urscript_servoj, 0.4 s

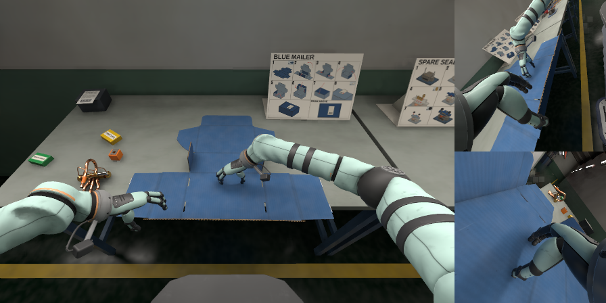R joints 59 32 -68 76 107 -58 -31, 469 -15 864, 1 1 -100, 1 100 1, 62, tips 12 1 104, 17 75 105, 3 75 105. L joints 3 75 -19 142 81 -54 27, 291 198 978, -5 -19 -98, -70 71 -10, 64, tips 13 -1 104, 17 -78 105, 3 -78 105. Torso joints 316. Base. Head 0 45. Camera 98 1 1444, 67 0 -74, 0 -100 0
servoj([1.0320, 0.5504, -1.1818, 1.3339, 1.8677, -1.0143, -0.5421]) # right
rq_move(60) # right
set_thumb([0.012, 0.001, 0.104]) # right
set_index([0.017, 0.075, 0.105]) # right
set_middle([0.003, 0.075, 0.105]) # right
servoj([0.0544, 1.3175, -0.3366, 2.4862, 1.4089, -0.9427, 0.4792]) # left
rq_move(51) # left
set_thumb([0.013, -0.001, 0.104]) # left
set_index([0.017, -0.078, 0.105]) # left
set_middle([0.003, -0.078, 0.105]) # left
set_torso([0.316])
set_base([0.000, 0.000, 0.0000])
set_head([-0.0003, 0.7861])

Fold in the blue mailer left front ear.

servoj([1.0158, 0.5353, -1.1854, 1.3023, 1.8638, -1.0093, -0.5708]) # right
rq_move(68) # right
set_thumb([0.012, 0.004, 0.104]) # right
set_index([0.018, 0.075, 0.105]) # right
set_middle([0.003, 0.075, 0.106]) # right
servoj([0.0503, 1.2199, -0.4262, 2.3921, 1.3305, -0.9228, 0.3912]) # left
rq_move(52) # left
set_thumb([0.012, -0.001, 0.105]) # left
set_base([0.000, 0.000, -0.0004])
